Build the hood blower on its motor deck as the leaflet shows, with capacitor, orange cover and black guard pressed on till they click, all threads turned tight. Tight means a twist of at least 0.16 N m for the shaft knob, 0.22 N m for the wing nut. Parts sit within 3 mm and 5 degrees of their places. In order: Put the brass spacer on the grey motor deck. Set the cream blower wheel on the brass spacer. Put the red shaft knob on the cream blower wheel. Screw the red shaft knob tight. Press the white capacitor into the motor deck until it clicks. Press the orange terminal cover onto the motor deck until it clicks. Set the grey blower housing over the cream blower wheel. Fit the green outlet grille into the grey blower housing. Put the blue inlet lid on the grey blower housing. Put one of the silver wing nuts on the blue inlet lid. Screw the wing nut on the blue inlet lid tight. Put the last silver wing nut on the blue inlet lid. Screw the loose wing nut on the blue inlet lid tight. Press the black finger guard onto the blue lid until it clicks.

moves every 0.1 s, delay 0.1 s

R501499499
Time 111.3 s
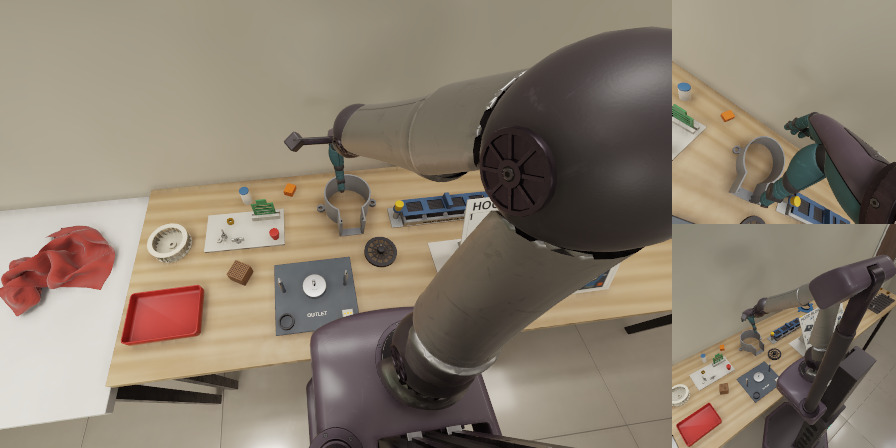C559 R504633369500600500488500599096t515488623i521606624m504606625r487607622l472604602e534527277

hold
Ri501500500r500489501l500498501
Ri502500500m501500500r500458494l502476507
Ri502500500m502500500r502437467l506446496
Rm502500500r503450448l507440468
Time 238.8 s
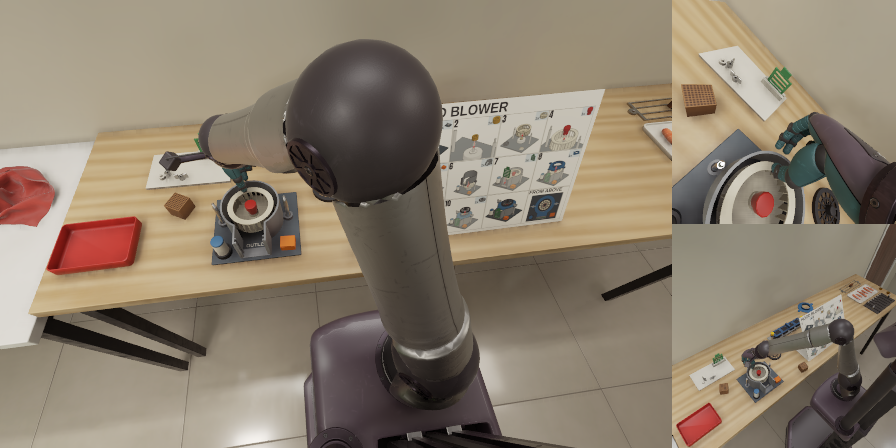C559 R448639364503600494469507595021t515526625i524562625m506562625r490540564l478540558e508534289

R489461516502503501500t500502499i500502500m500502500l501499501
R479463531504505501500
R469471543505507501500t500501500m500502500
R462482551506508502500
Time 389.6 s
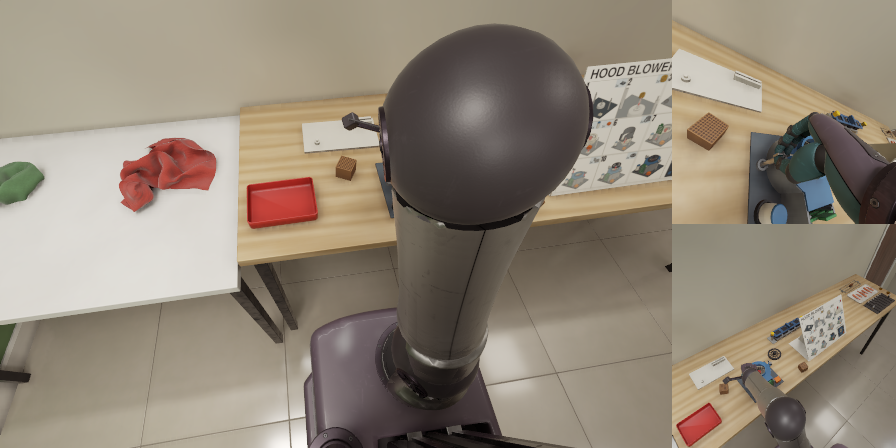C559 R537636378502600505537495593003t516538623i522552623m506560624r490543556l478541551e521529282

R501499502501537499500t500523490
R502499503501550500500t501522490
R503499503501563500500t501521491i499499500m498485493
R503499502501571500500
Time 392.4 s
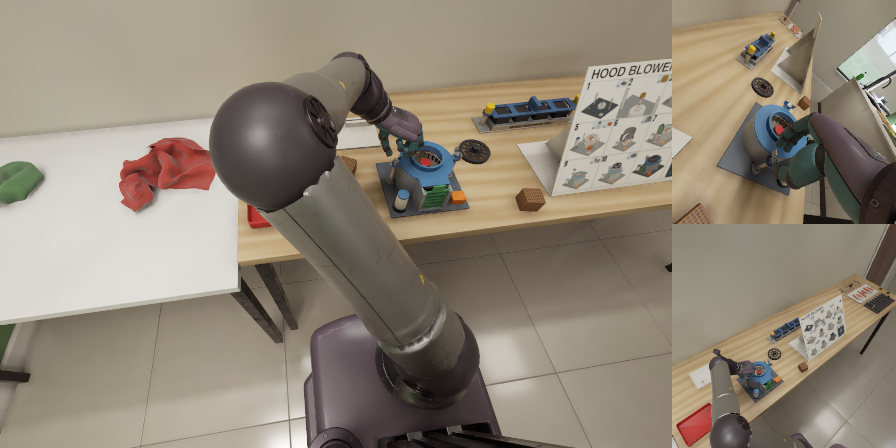C559 R539630379506600500598494517022t515528624i523565626m506566625r490540566l479539559e491545295

R498501497501429500500
R498500496501441500500
R498500497501453500500
R499500497501461501500
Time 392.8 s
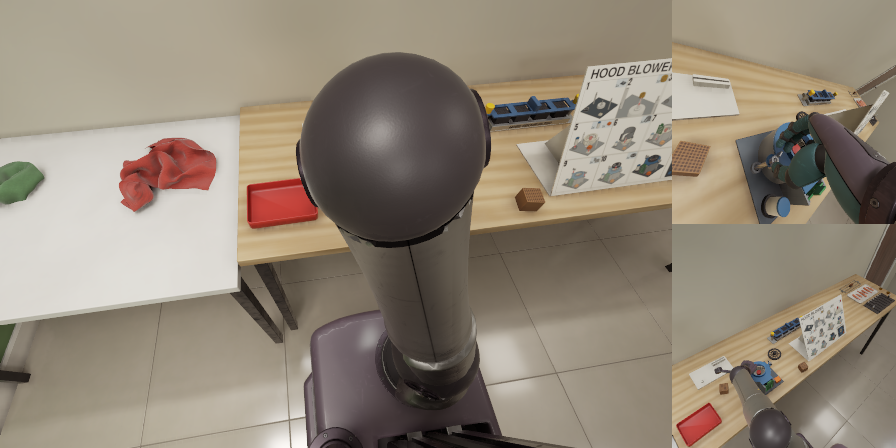C559 R538630378504600504559494580022t515528624i523565626m506566625r490540566l478539559e510531281

R500500498501465501500
R501499498501470501500
R502498499501474500500
R502498498501478500500
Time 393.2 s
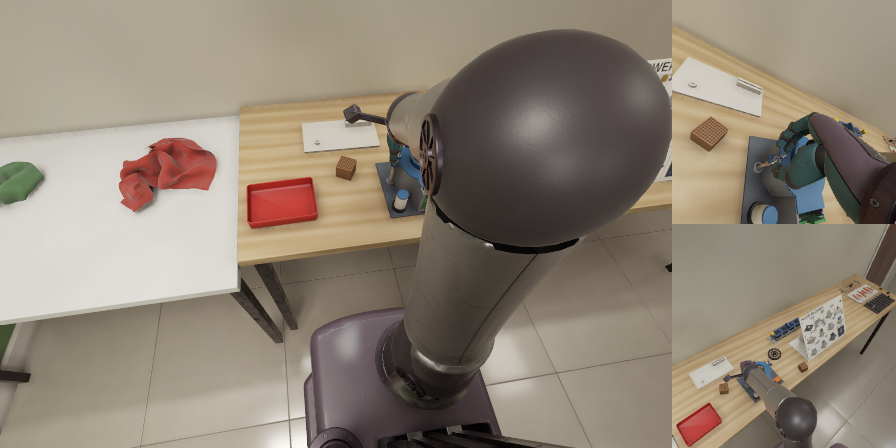C559 R537631378501600505524494597022t515528624i523565626m506566625r490540566l478539559e526527278

R502498498500479500500
R502499498500480500500
R501499499500480500500
R500499499500480500500
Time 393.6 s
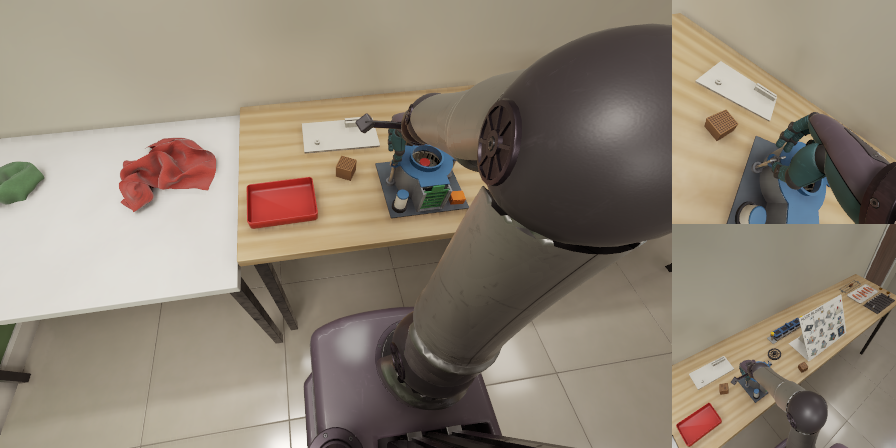C559 R537630378500600505501495600022t515528624i523565626m506566625r490540566l478539559e534527277

R500499498500476500500
R501499498501470500500
R502498499501465501500
R502498499501462501500
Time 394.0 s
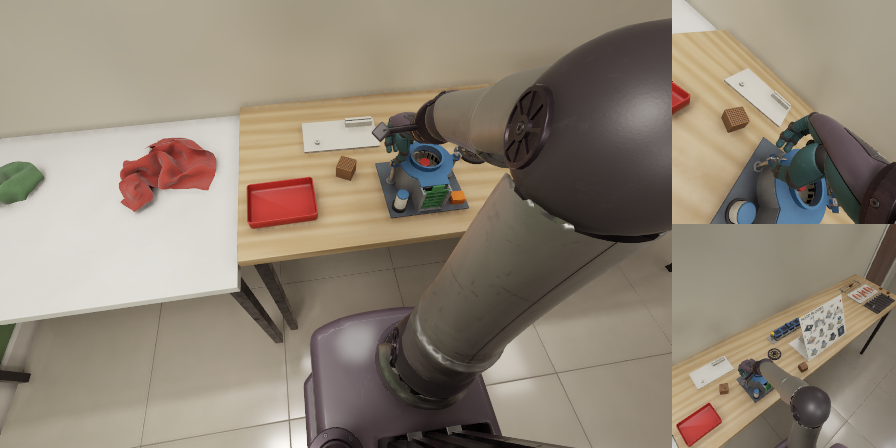C559 R537630377499600505473495596022t515528624i523565626m506566625r490540566l478539559e538527279

R501499499501453501500
R502500498501442500500
R503500499501432500500
R505500499500427500500
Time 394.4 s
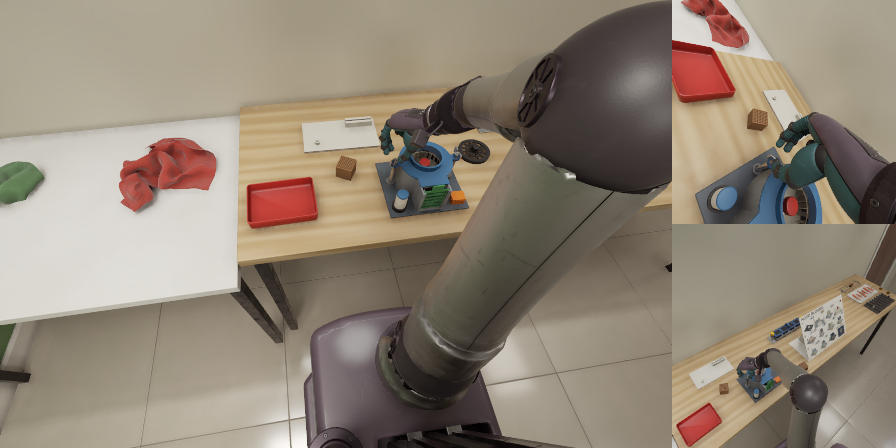C559 R537630377496600504427494568022t515528624i523565626m506566625r490540566l478539559e544529287

R505500498499425500500
R505500498499425500500
R504501499499425500500e513533557
R504501500499425500500e504534554
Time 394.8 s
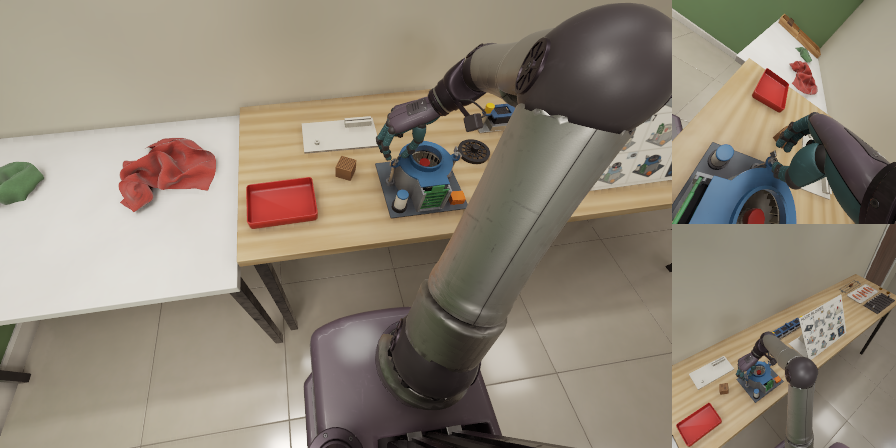C559 R538630377494600500401494490022t515528624i523565626m506566625r490540566l478539559e553537305

R503501501499425499500
R502500502499425499500
R501500502500425499500
R500500502500426499500
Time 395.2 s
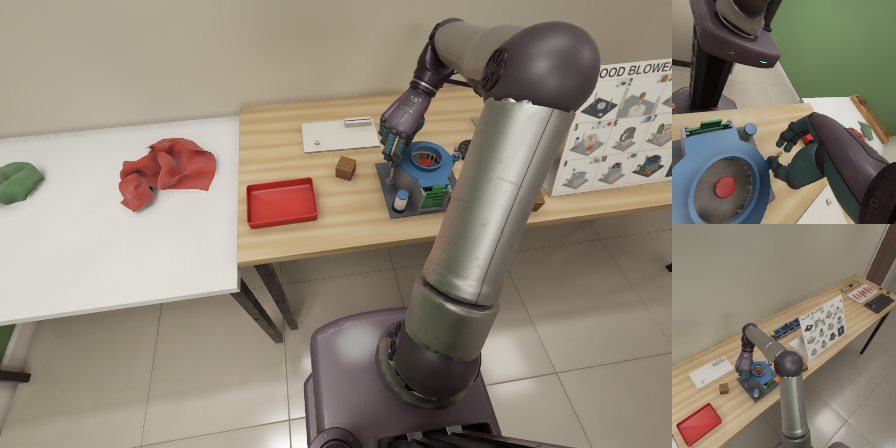C559 R539630377495600496442494419022t515528624i523565626m506566625r490540566l478539559e553547321

R500502502500434499500e491513516
R499504501499446498500e515517513
R500508502500462498500e529520511
R501512502e526518509
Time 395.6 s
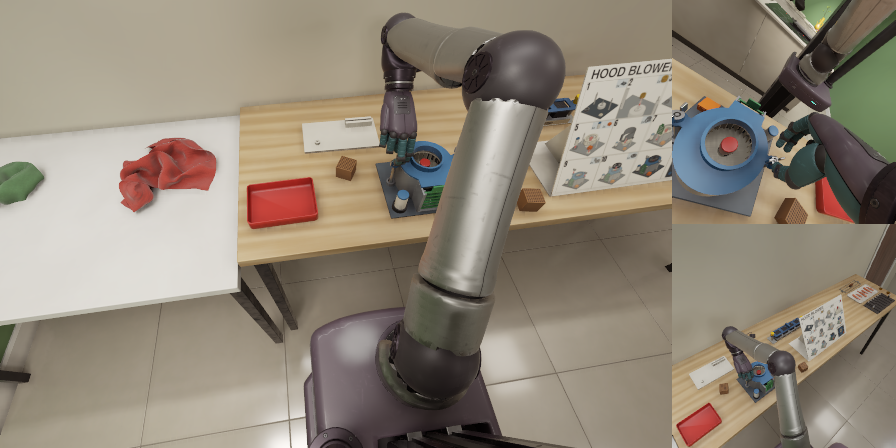C559 R539631377499600493510493401022t515528624i523565626m506566625r490540566l478539559e552552327

R501513501t500503501i500495500m500495500
R500512499
R499508499t500504500i500494500m500495500
Rt500506500i500496500m500495500
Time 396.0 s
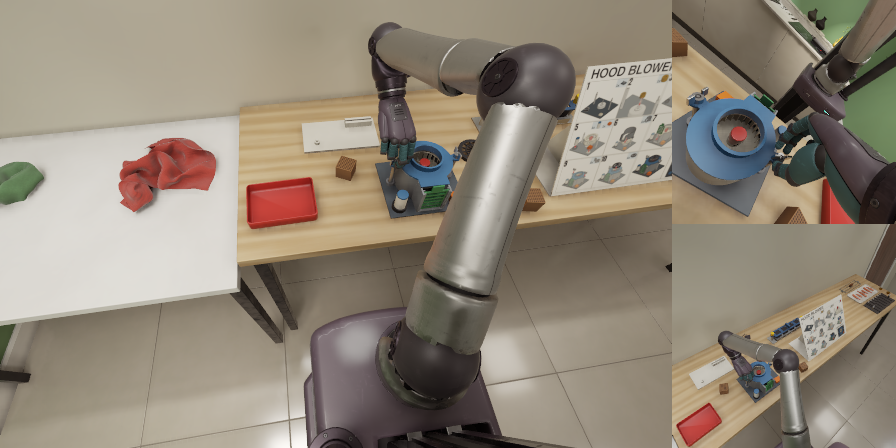C559 R539635378501600494522494403016t515530625i523561626m506561625r490540566l478539559e558557330

Rt501506498i500497499m500498499
Rt502520492i498490496m500491495r500500498l500500498
Rt503529487i498486494m499486493r500500497l501500497
Rt503531485i498487494m499484492r500500497
